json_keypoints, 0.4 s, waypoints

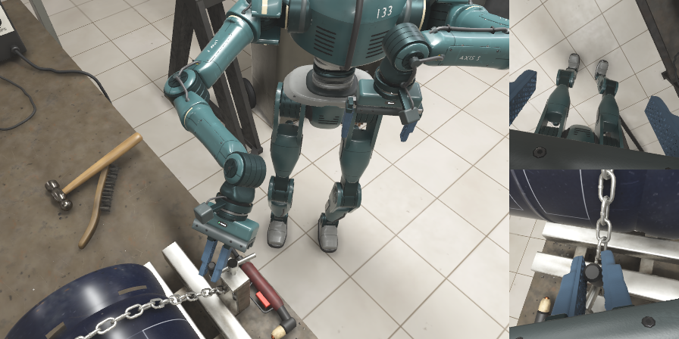R 701 -268 1108, 65 -26 -71, -37 -93 0, 16. L 416 37 1219, 0 0 -100, 0 -100 0, 110. Camera 995 -160 1835, -60 -5 -80, -9 100 0
{"right": {"points": [622.8, -237.5, 1193.7, 707.4, -251.6, 1107.9, 694.3, -285.0, 1107.9]}, "left": {"points": [415.8, 37.2, 1339.0, 415.7, -27.8, 1219.0, 415.7, 102.2, 1219.0]}}

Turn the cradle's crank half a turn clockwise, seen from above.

{"right": {"points": [614.3, -203.0, 1192.7, 670.2, -267.4, 1107.0, 644.4, -282.7, 1107.0]}, "left": {"points": [414.9, 36.6, 1339.4, 414.9, -28.4, 1219.4, 414.9, 101.6, 1219.4]}}
